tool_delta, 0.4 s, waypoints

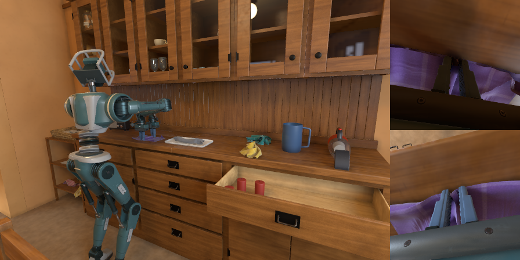R -440 401 1687, 0 100 1, -88 0 47, 14. L -372 400 1796, 1 100 1, 86 0 -51, 14. Base. Camera 599, -1 20 98, 100 3 0

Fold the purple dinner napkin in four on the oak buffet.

R500500503500501500493 L500500503500500500494
